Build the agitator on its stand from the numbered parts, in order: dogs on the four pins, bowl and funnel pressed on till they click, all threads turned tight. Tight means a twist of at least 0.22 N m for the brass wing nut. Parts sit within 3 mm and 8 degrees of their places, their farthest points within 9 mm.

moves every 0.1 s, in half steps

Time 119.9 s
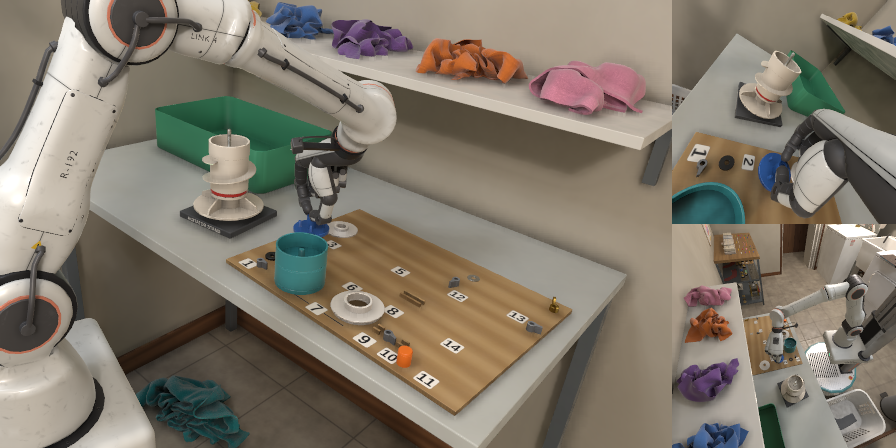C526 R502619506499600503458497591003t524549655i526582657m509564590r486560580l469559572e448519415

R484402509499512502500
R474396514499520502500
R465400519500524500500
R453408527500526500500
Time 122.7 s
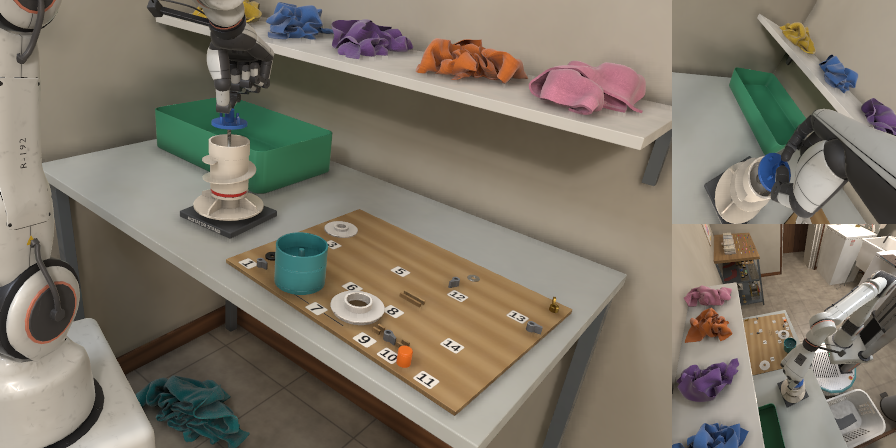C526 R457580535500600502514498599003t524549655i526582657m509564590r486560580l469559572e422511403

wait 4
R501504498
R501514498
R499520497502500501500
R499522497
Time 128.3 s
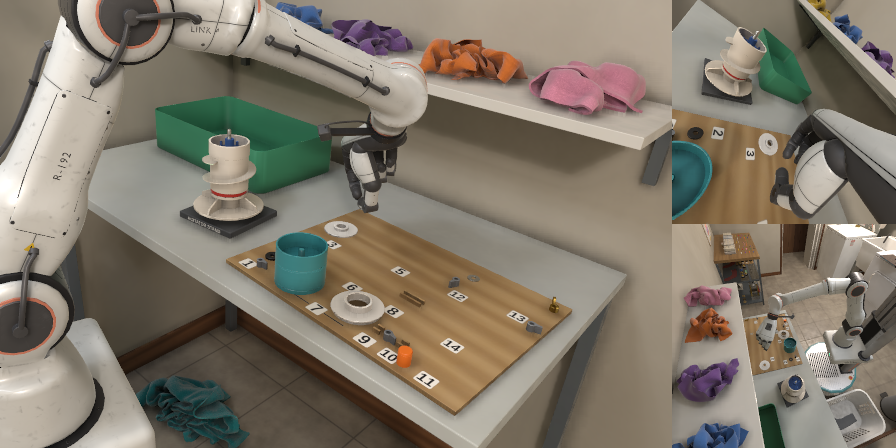C526 R528611499512599507474496596008t524546655i525588657m509562606r486557593l470555584e450519411

R591530451501484492500
R588532452500484494500
R588534452500484494500
R588534452501486492500
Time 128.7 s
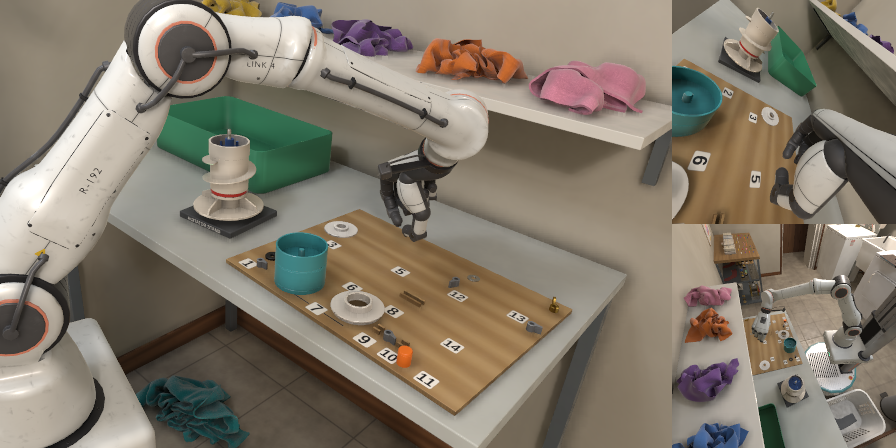C526 R548618489515598510461496592008t524546655i525588657m509562606r486557593l470555584e465527412

R588536452501486492500
R585536455500488494500
R572534461
R551530472499498497500
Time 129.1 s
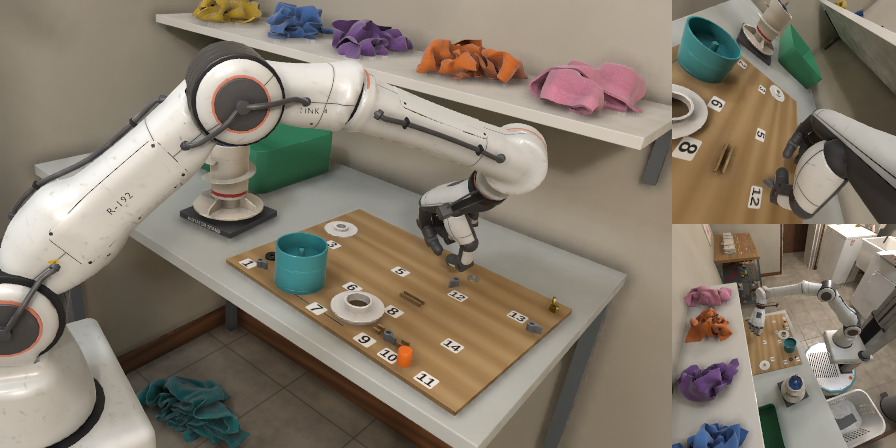C526 R567626479517598513454497589008t524546655i525588657m509562606r486557593l470555584e480539412

R530524483
R512516492
R503508499
R497502501
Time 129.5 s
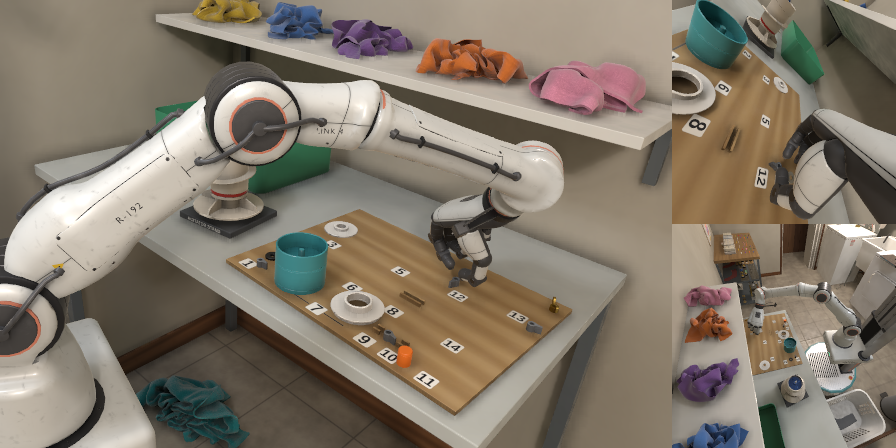C526 R571630477518598512453497588008t524546655i525588657m509562606r486557593l470555584e484543412

hold
hold
hold
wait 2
R497498501
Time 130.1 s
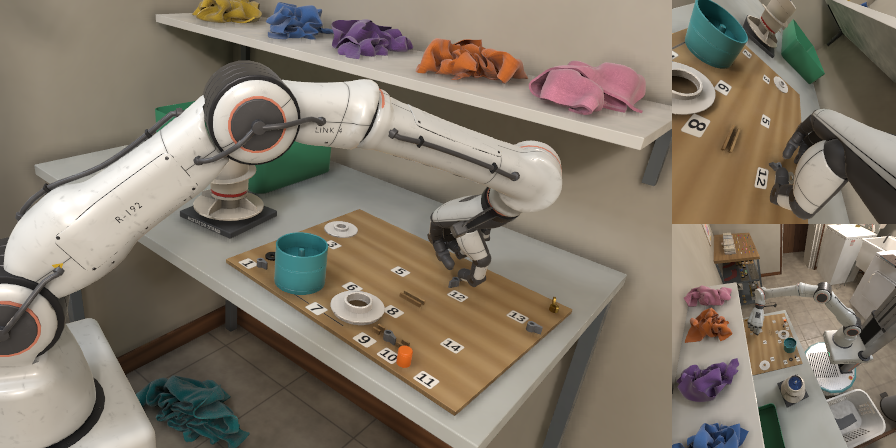C526 R571631477518598512453498588008t524546655i525588657m509562606r486557593l470555584e484543412

hold
hold
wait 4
R499504504
R498510510502502501500
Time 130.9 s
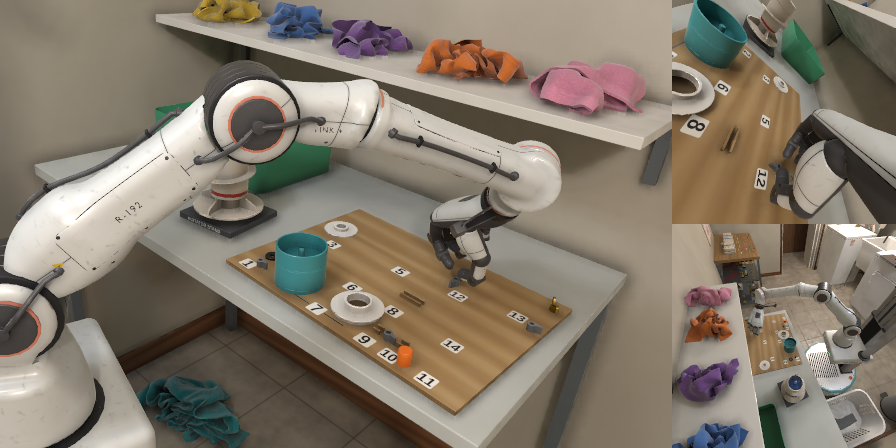C526 R571631478518598512453498588008t524546655i525588657m509562606r486557593l470555584e484543412

R499514508
R499516502
R498514499
R498508499
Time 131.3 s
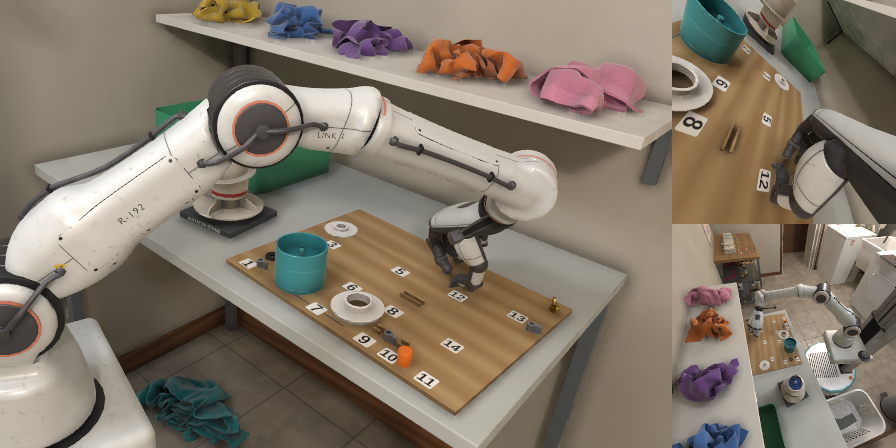C526 R571635479518598513454497589008t524546655i525588657m509562606r486557593l470555584e484545412

R499502497
hold
hold
R498498499
Rt500503500i500497500
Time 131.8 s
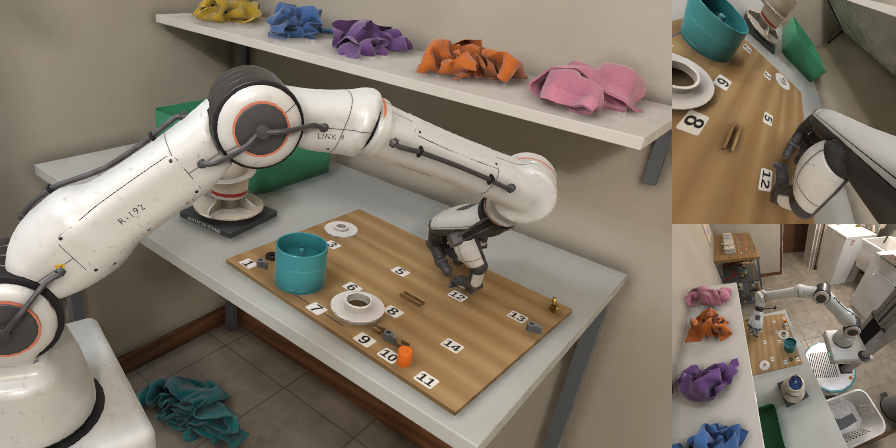C526 R571635479518598513454497589008t524546655i525588657m509562606r486557593l470555584e484545412

Rt500505500i501495500
Rt500505500i501495500
Ri501494500
Rt500503500i500495500
